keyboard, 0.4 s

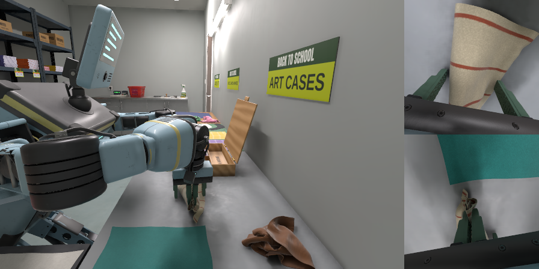R -25 343 567, -1 99 11, -98 1 -19, 3. L -37 381 680, 3 99 -11, 98 -1 18, 88. Base. Camera 398, 0 23 97, 100 -2 0

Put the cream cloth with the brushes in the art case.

L> a3 e1 x9
